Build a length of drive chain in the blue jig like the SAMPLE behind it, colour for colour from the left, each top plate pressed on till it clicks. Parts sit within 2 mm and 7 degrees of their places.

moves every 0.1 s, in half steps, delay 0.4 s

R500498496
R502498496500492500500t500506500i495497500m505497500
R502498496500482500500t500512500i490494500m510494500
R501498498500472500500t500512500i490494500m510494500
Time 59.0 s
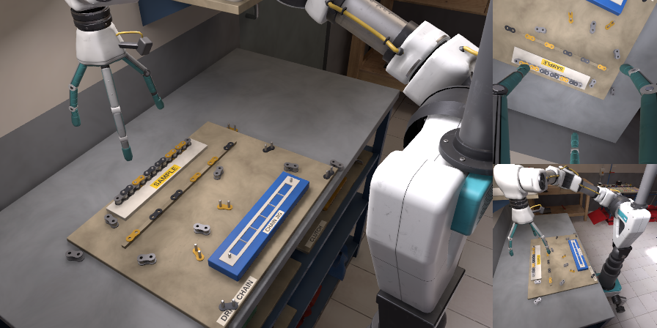C540 R438614423500600500434500425175t500404700i583548700m417548700e524554452

R499498497500466500500t500511500i491495500m509495500
R499498497500464500500t500511500i490495500m510495500
R500498496500464500500t500511500i490495500m510495500
R500498496500470500500t500511500i491495500m509495500
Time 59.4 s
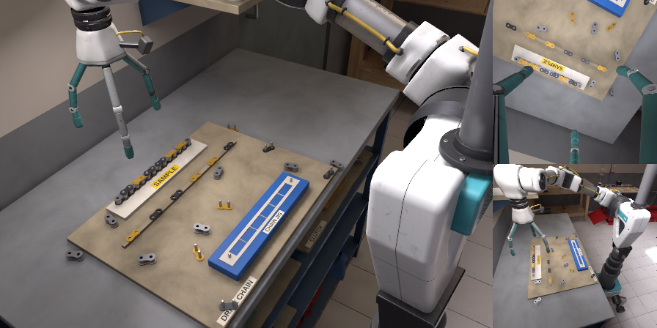C540 R438614423500600500438500422161t500413700i575543700m425543700e524554452

Rt500511500i491494500m509494500
Rt500511500i491494500m509494500
Rt500511500i490494500m510494500
Rt500511500i490495500m510494500
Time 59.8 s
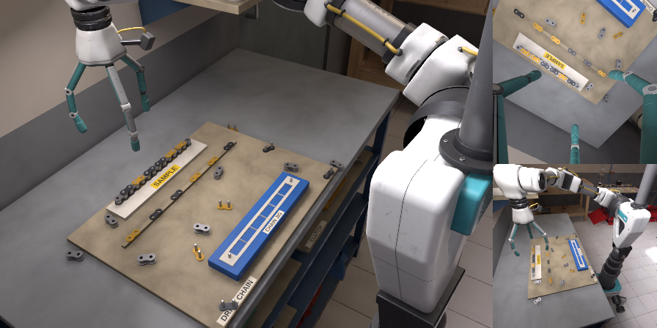C540 R438614423500600499452500412137t500426700i565538700m435538700e524555452

Rt500511500i490494500m510494500
Rt500511500i490494500m510494500
Rt500512500i490494500m510494500
R502498496t500512500i490494500m510494500
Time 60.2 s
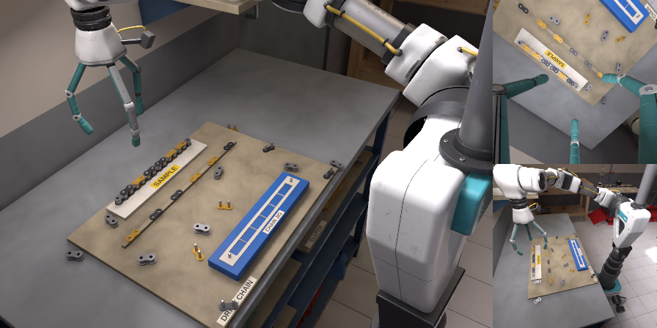C540 R437614423500600499459499409106t500441700i552530700m448530700e524556452

R503496495t500512500i490494500m511494500
Rt500512500i489494500m511494500
Rt500513500i489494500m511494500
R500498496t500513500i489494500m511494500
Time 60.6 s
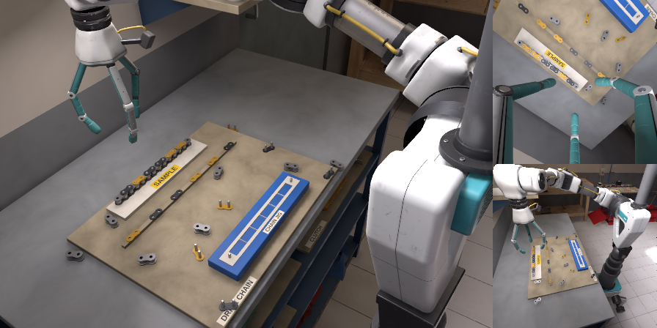C540 R437614423500600499459499409077t500456700i540523700m460523700e524556452

Rt500512500i489494500m511494500
Rt500506500i495497500m505497500
Rt500503500i495497500m505497500
Rt500506498i493496498m507496498 B499501501
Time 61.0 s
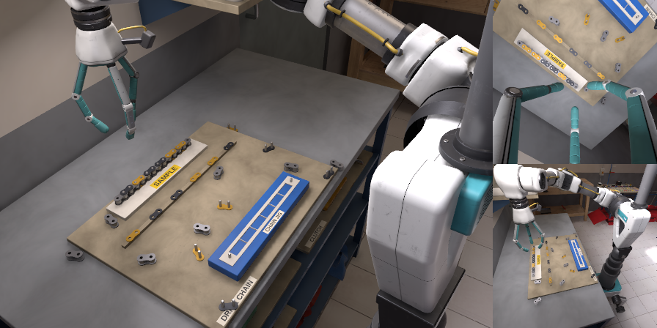C540 R438614422500600499459499409046t500472700i527515700m474515700e524556453

Rt500501500i497498500m503498500 B495508504
B488520511
B480533518
Rt500499500 B473542523
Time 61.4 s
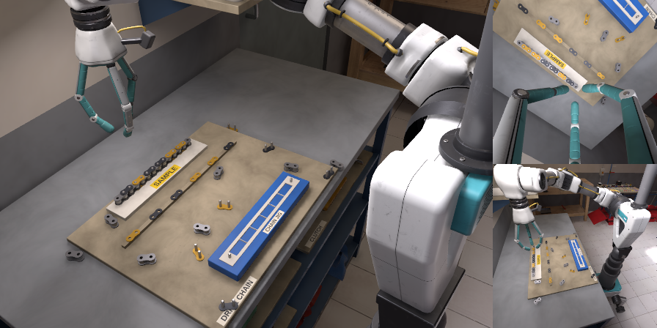C540 R438614422500600499459499409027t500481700i518511700m482510700e524556452

B469548526
B469548526
R502498501502500501500 B471544525
B475536521
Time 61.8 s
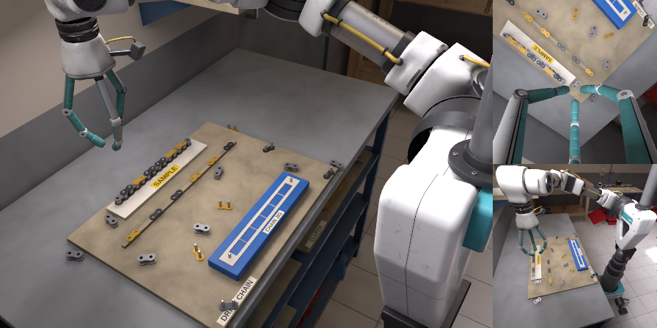C540 R434614407500600499463499407023t500482700i516509700m485509700e518556441

B482526516
B491514509
hold
hold
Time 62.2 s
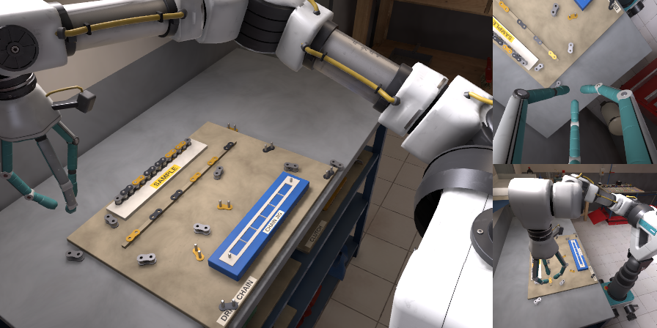C540 R425614369501600500471501404023t500482700i516509700m485509700e508556412

hold
hold
hold
hold
